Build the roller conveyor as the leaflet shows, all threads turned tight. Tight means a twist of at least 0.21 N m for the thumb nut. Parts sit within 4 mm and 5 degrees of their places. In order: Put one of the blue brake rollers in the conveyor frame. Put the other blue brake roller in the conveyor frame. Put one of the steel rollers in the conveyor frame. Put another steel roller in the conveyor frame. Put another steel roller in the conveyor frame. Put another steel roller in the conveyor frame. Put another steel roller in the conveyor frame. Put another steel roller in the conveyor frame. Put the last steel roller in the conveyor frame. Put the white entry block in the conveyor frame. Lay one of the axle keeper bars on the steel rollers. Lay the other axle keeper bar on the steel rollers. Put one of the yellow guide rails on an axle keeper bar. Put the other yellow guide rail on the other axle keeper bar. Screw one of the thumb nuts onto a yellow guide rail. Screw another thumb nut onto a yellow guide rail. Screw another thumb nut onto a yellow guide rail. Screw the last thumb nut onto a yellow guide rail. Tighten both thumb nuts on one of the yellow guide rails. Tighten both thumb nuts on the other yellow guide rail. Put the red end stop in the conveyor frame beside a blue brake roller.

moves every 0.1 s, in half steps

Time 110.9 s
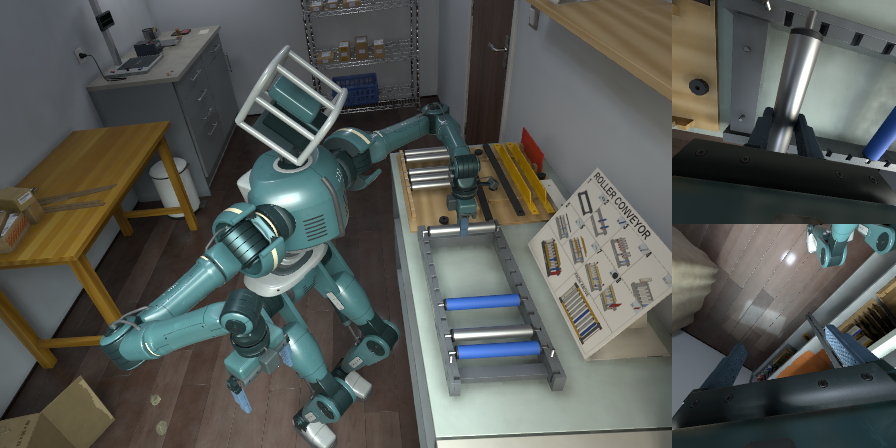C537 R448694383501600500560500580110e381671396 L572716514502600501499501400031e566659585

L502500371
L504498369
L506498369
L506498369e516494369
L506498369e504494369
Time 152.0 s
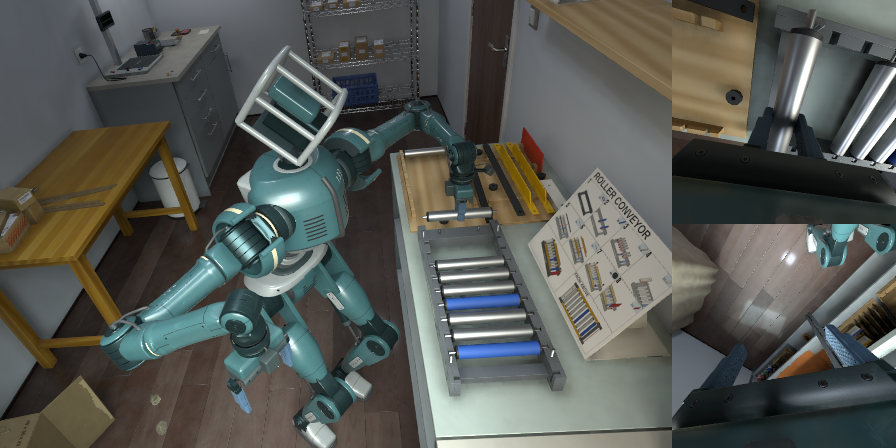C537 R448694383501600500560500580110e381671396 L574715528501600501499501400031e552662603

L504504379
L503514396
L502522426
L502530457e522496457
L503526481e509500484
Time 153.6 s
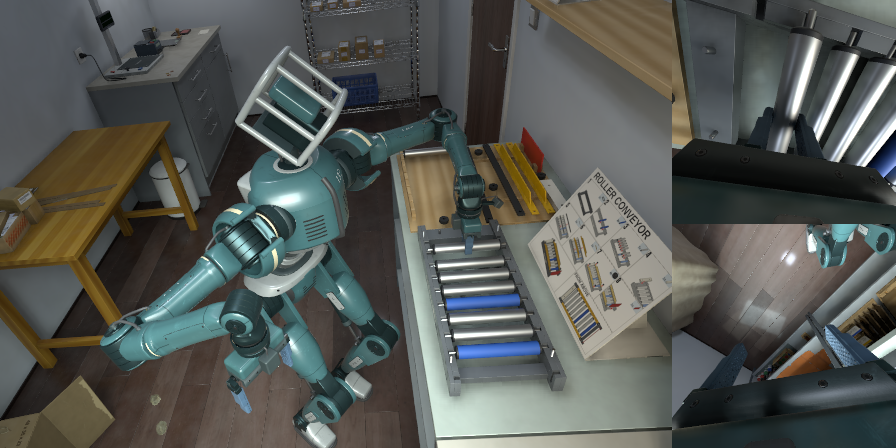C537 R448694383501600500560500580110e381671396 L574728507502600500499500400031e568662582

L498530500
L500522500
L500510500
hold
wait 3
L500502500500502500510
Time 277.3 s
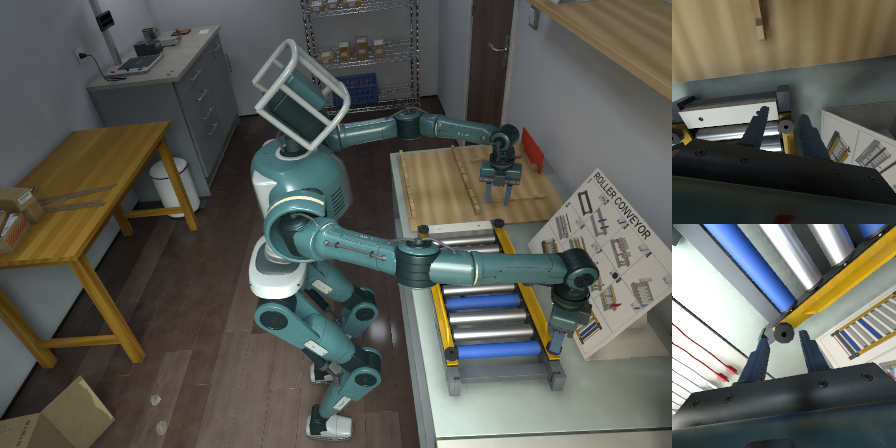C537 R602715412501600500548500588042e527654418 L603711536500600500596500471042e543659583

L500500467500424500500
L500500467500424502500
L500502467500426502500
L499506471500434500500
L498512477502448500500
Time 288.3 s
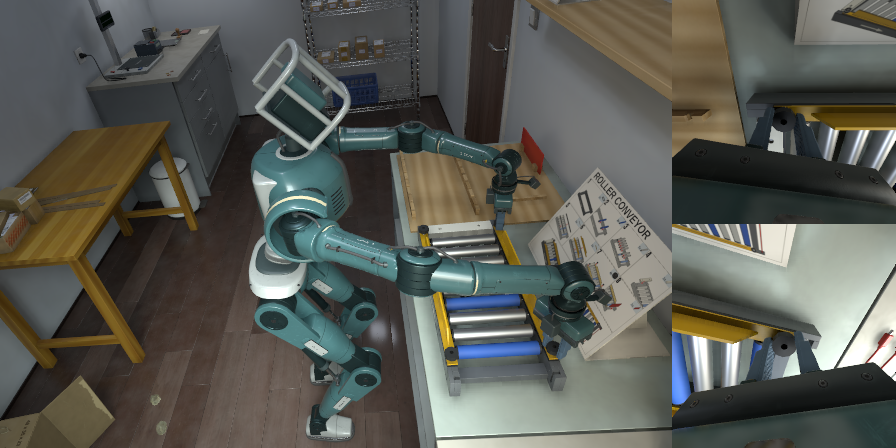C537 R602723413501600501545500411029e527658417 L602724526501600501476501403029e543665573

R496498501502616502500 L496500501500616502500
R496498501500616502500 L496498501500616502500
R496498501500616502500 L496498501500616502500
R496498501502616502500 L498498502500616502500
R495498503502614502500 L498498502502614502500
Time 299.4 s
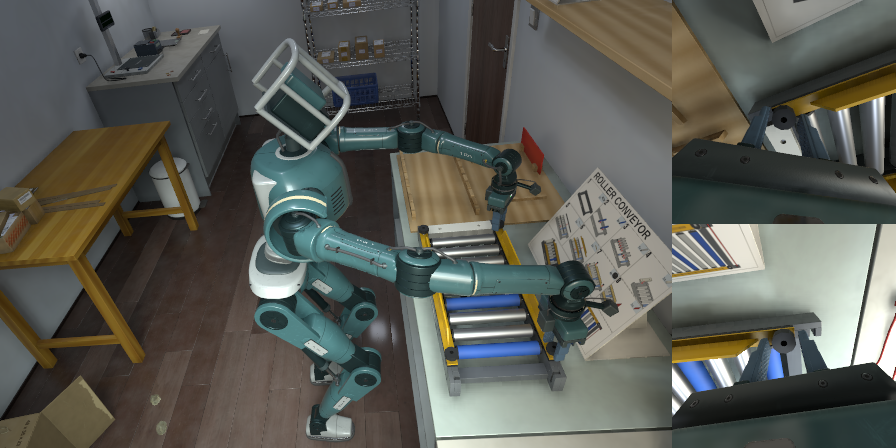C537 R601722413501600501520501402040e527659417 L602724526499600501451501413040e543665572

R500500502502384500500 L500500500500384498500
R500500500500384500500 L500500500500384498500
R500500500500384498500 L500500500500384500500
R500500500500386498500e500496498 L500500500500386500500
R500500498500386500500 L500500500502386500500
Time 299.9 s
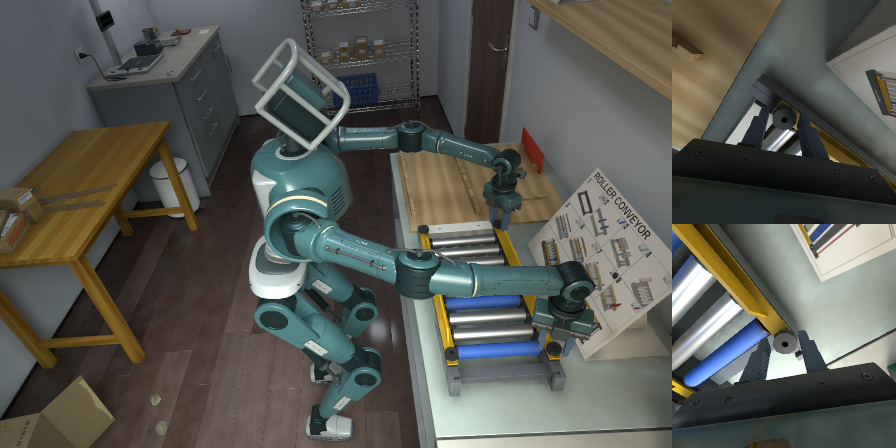C537 R601723413501600501595500468040e526659417 L602724526500600501551501414040e543665573

R500498500500384500500 L500500500502384500500
R500500502500384500500 L500500500500384500500
R500500500500386500500 L500498500500386500500
R500500500500386500500 L500498500500386500500
R500500500502384498500 L500500500500384500500
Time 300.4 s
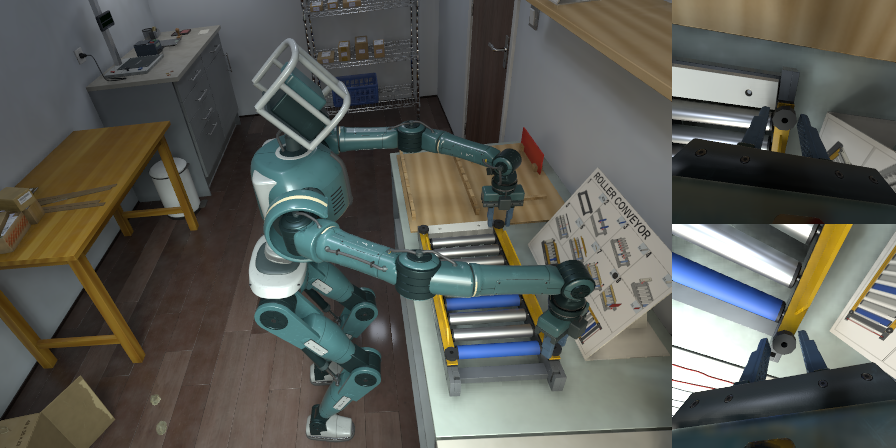C537 R602722413500600501575499566040e527660417 L602724526500600501600500501040e543665572

R500502500502392500500 L500500500502392500500
R500500500500430500500 L500500500502430500500
hold
hold
R500500500
R500500500500502500480 L500500500500502500480
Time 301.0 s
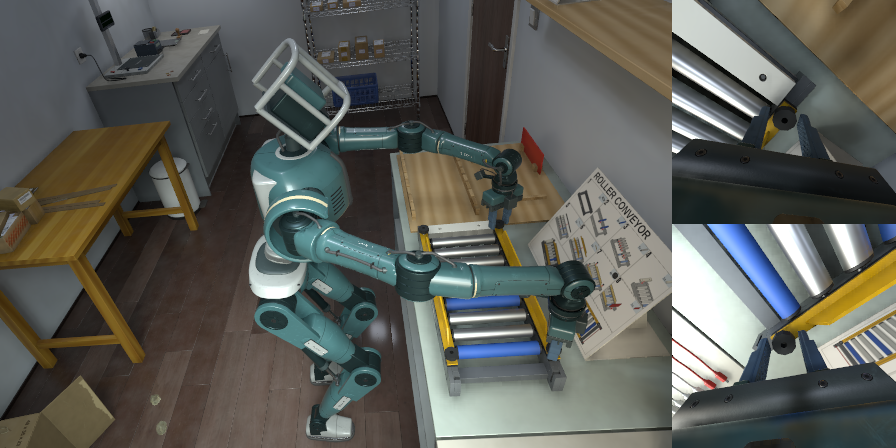C537 R601722413500600501542499591040e527661417 L602724526500600501591500541040e543665572

R500500500500516500500 L500500500500516500500
R500500500500536500500 L500500500500536500500
R500500500500568500500 L498500500498568500500
R500500500500596500500 L498500500498596500500
R500500500500610500500e502494500 L498500500500612502500
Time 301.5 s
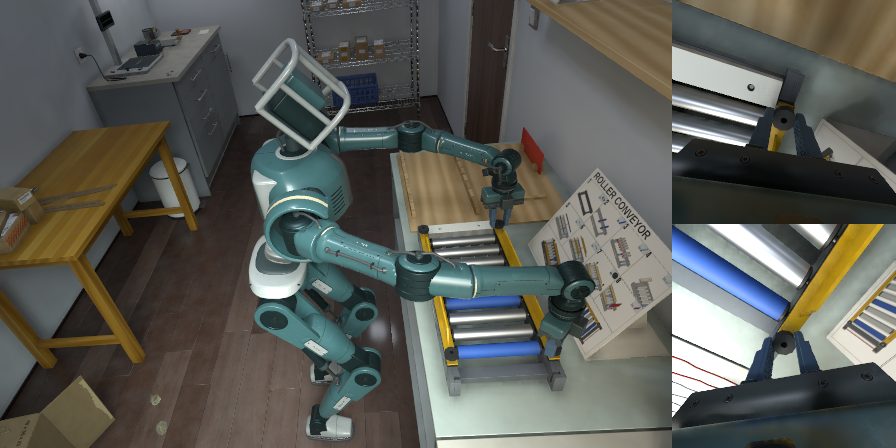C537 R602722413501600501578499563029e526661417 L602724526500600501600500497029e543665573

R500500500500616502500 L498500500500616502500
R500500500500616502500 L498500500500616502500
R498500500500614502500 L498500500500614502500
R498500500500616502500 L496500499500616502500
R498500500500616502500 L496500499500616502500
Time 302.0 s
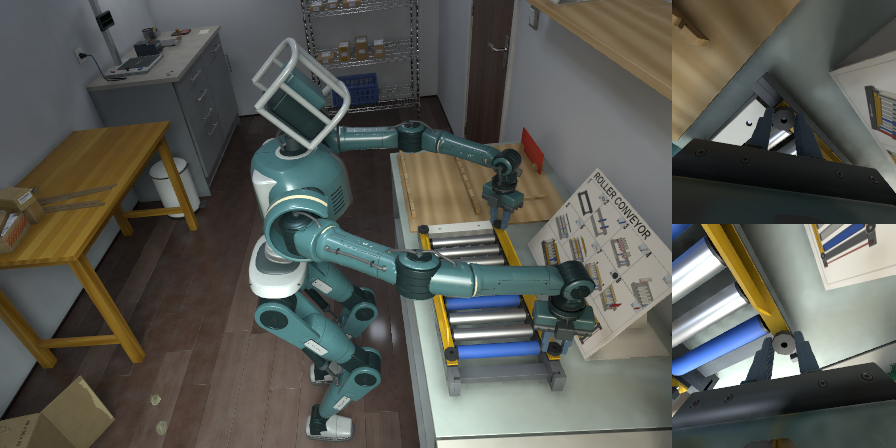C537 R602722413501600501593499464029e526660417 L602724526500600501547501412029e543665573

R498500500500616502500e503492505 L496500499500616502500
R496500499500614502500 L496500499500614502500
R496500499502616502500 L496500501500614502500
R496500501502616502500 L496500501500616502500
R496500501502614502500 L498500502500616502500
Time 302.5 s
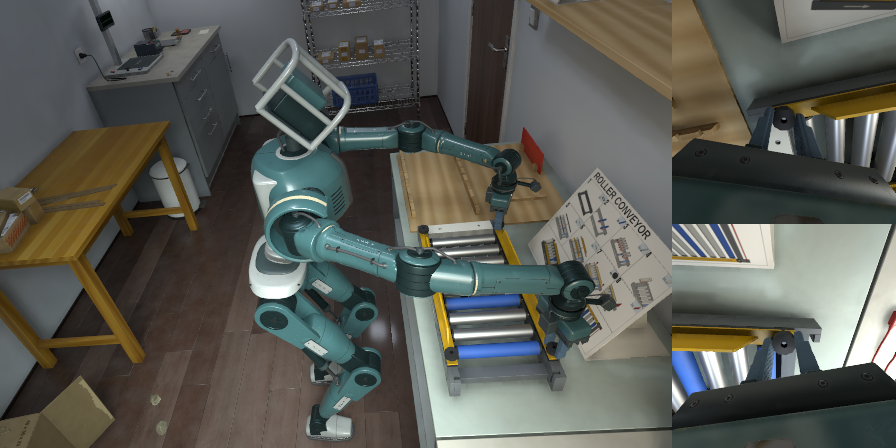C537 R602723413502600500515500401029e526658417 L602724526501600501447501415029e543665573

R496500501502614502500 L498500502502614502500
R496500501502616502500 L498500502502616502500
R496500501502616502500 L498500502500616502500
R495500503504616503500 L498500502500616502500
R495500503504616503500e501492504 L498500502500616502500
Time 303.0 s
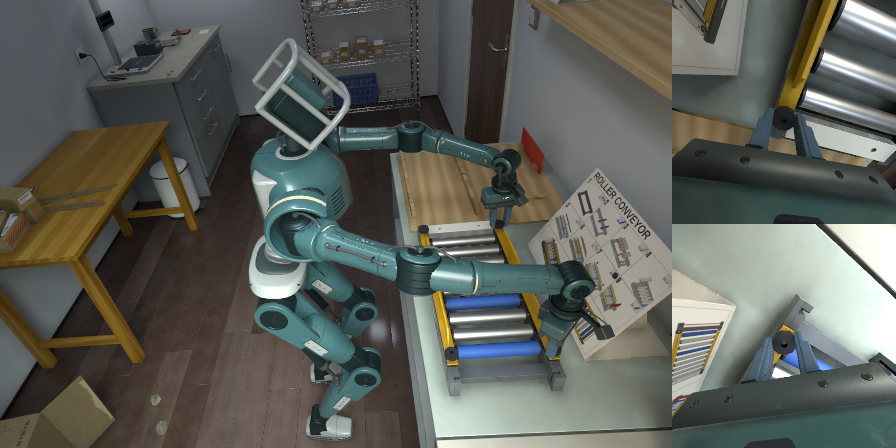C537 R602723412501600500430501429029e527658417 L602724526500600501400500493029e543665573

R495498503502616502500 L498498502500616502500
R497498504502614502500 L498498502500614502500
R497498504502616502500 L498498502500614502500
R497498504502616502500 L498498502500616502500
R497498504502616502500 L498498502500616502500
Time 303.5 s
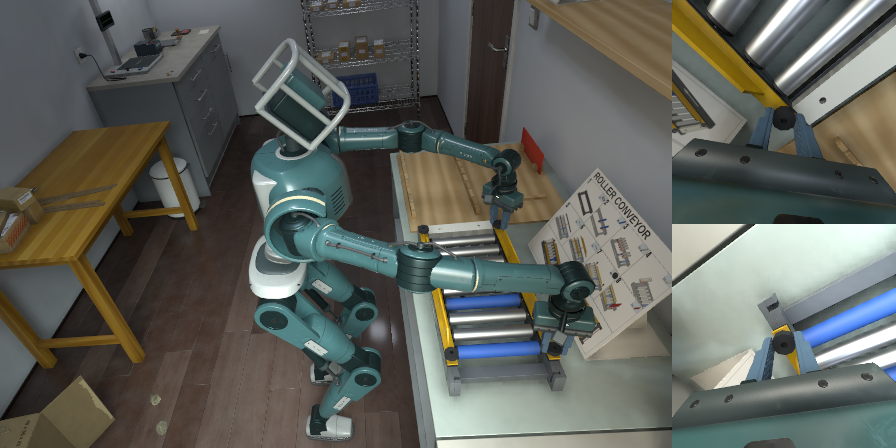C537 R602723412501600500404501527029e527656418 L602724526500600501444500583029e543665573

R497498504502614502500 L498498500500614502500
R499498504502614502500 L498498500500616502500
R500498502502606502500 L498498500500608502500
R500498502502570500500 L498498500500570500500
R500498502502528500500
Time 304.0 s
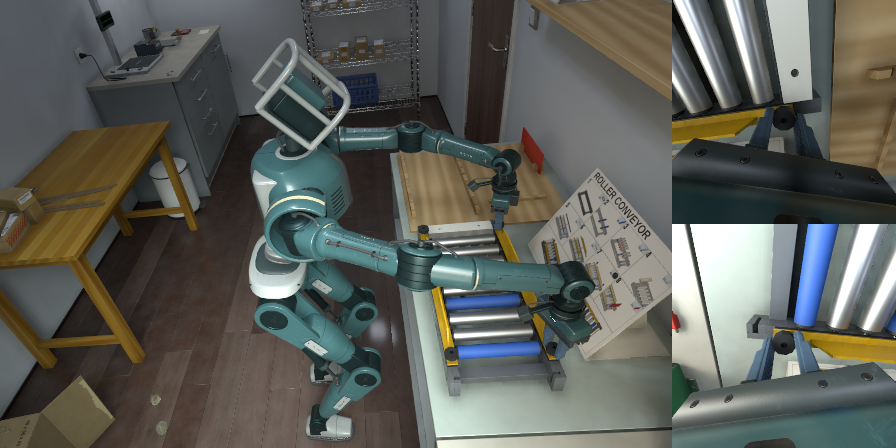C537 R602723412501600501471500596029e527656418 L602724526500600501542499591029e543665573

hold
hold
R500498502502484500511 L498498500502484500511
R500498502502464500500 L498498500502464500500
R500500500500430500500 L500498500500432500500
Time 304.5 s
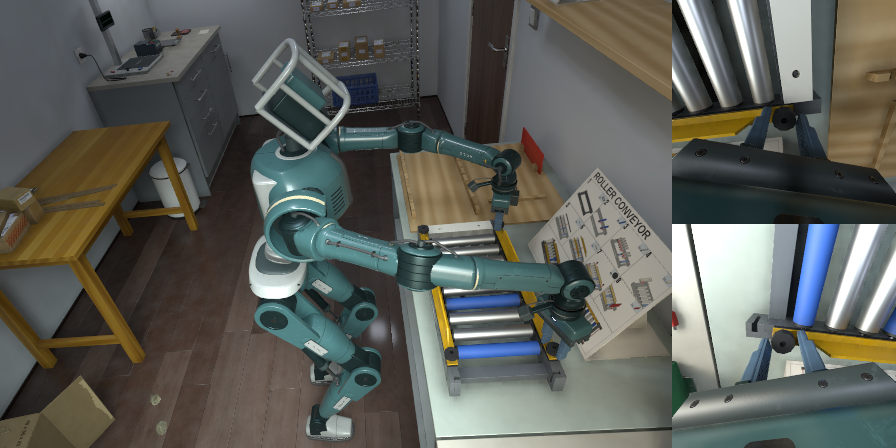C537 R602722413501600501462499593040e527656418 L602723526500600501532499595040e543665573

R500502500500402500500 L500500500500402500500
R500500500500388500500 L500502500500386500500
R498500498500384498500e500496498 L500500500500384500500
R498500500502384498500 L500500500500384500500
R500498500500386500500 L500500500500386500500
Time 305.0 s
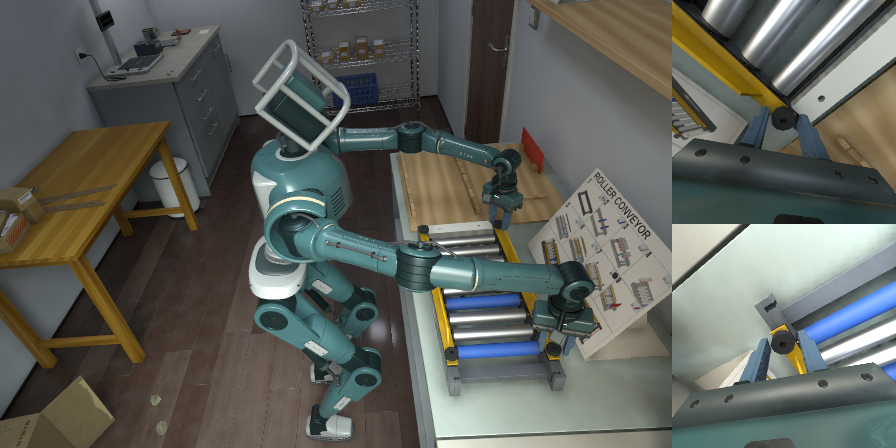C537 R601722413501600501402501521040e527656418 L602724526500600501440499580040e543666573

R500500498500386500500 L500500500500386500500
R500502500500384500500 L500500500500384498500
R500500500500384498500 L500500500502384500500
R500500500500386498500 L500500500502386500500
R500500500500384500500 L500500500500384500500
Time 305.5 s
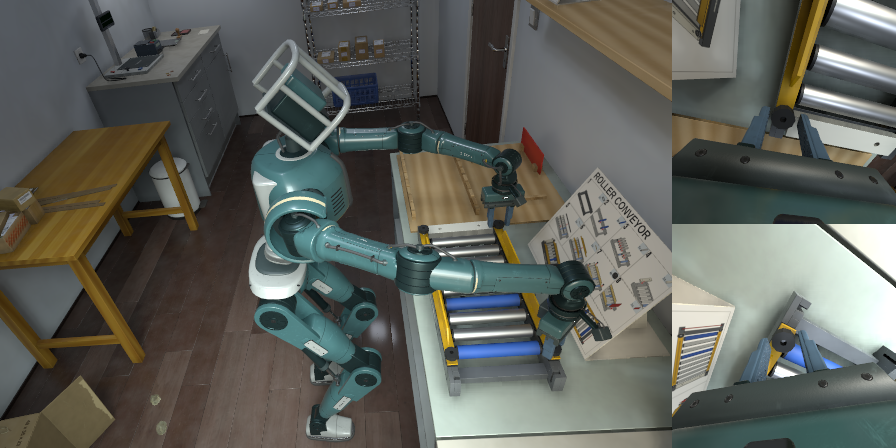C537 R601722413501600501432501426040e527658417 L602724526499600501401499489040e543666572

R500500500500384500500 L500500500500384498500
R502500500500384498500 L500500500500384498500
R500500500500384498500 L500500500500384500500
R500500500500384500500 L500500500500384500500
R500500500500386500500 L500500500502386500500
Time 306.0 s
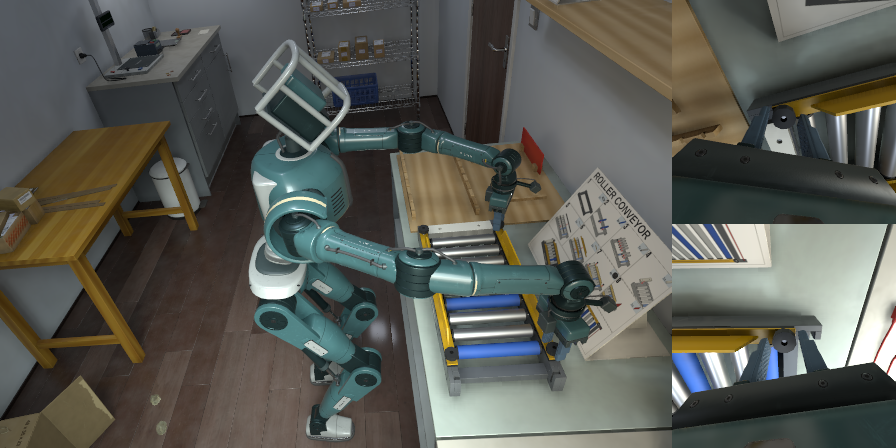C537 R601722413501600501531500405040e527659417 L602724526500600501461501408040e543666573

R500500500502386500500e500500502 L500500500502386500500
R500500500500384500500 L500500500500384500500
R500500502500384498500 L500500500500386498500
R500502502500384498500 L500502500500384500500
R500500498500384500500 L500500500500384500500
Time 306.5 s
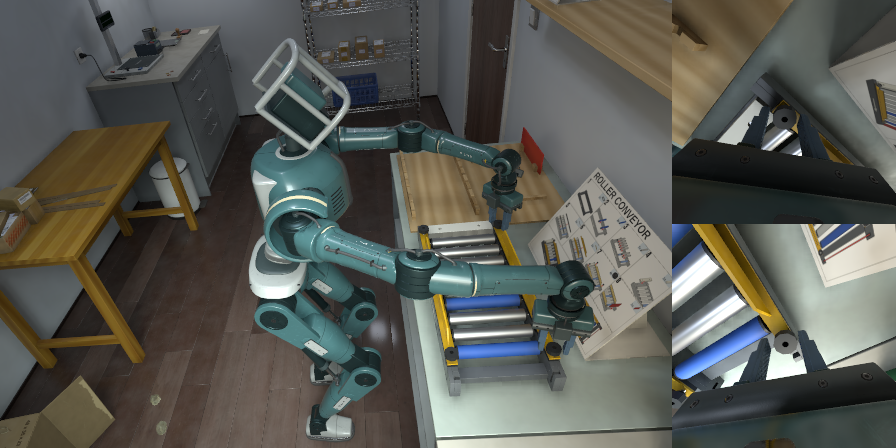C537 R601723413501600501598499479040e526660417 L602724526500600501560501420040e543665573

R500500498500386500500 L500500500500384500500
R500500500500386500500 L500500500502386500500
R500500500500384500500 L500500500502384500500
R500500500500384500500 L500500500500384500500
R500500500502392500500 L500500502500392500500
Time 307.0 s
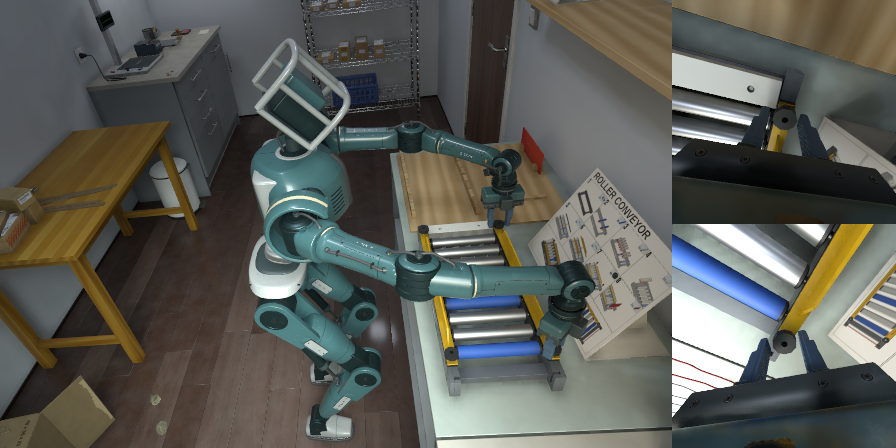C537 R602722413501600501575499567040e527661417 L602724526500600501600500501040e543665573

R500500502502432500500 L500500500500432500500
R500500500500474500500 L500500500500474500500
R500500500 L500500500
hold
R500500500500504500480 L500500500500504500480
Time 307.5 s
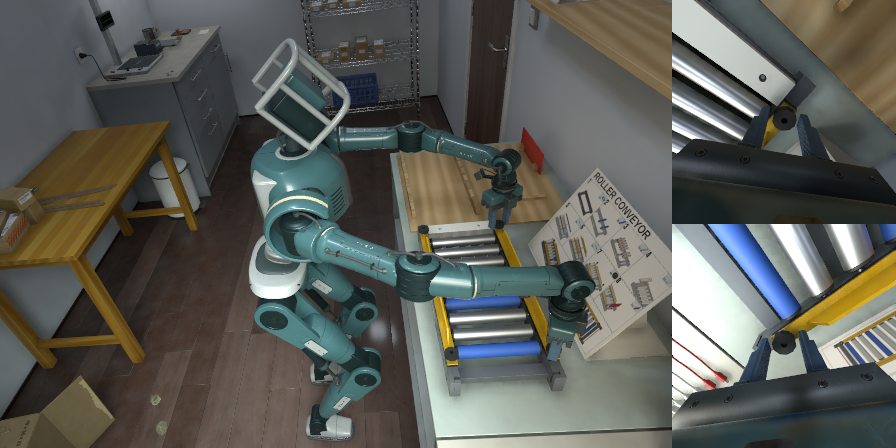C537 R601722413500600501542499591040e527661417 L602724526500600501591500541040e543665573

R500500500500516500500e500490502 L500500500500516500500
R500500500500534500500 L500500500500534500500
R500498500500564500500 L498500498500566500500
R500498500500592500500 L498500498500592500500
R500498500500606500500 L498500498500606500500
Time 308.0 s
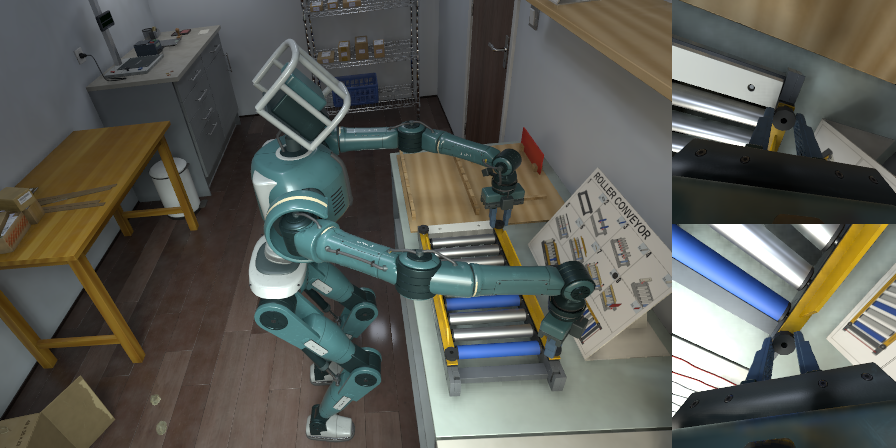C537 R602723413500600501577499564029e527660417 L602724526500600501600500499029e543665573

R500498500500608500500 L498500500500610500500
R500498500500610500500 L498500500500610500500
R498498500500610502500 L496498499500610502500
R498498498500608502500 L496498499500608502500
R498498498500608502500 L496498499500610502500
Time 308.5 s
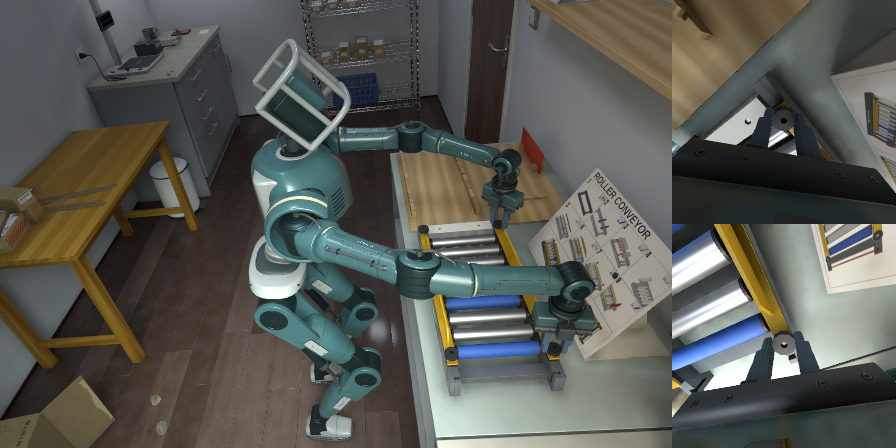C537 R602723413501600501596499472029e526660417 L602724526500600501554501416029e543665573

R498498500500610502500 L496498499500610502500
R496498499500610502500 L496498499500610502500
R496498499500608502500 L496498499500608502500
R496498499501608504500 L496498501500608502500
R496498501501608504500e504490509 L496498501500610502500
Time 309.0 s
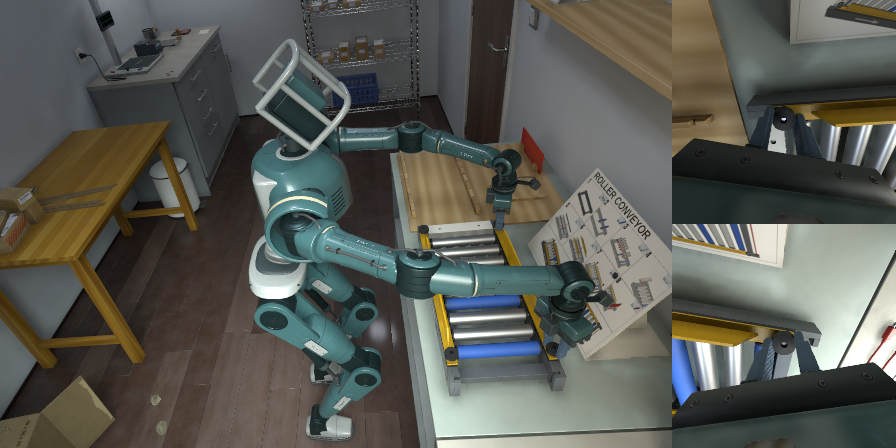C537 R602723413502600501539500408029e527659417 L602724526501600501469501405029e543665573

R496498501502610502500 L496498501500610502500
R496498501500610502500 L496498501500610502500
R496498501502608502500 L496498501500610502500
R496496501502608502500 L496498501502610502500
R495496503502602502500 L498498502502600502500
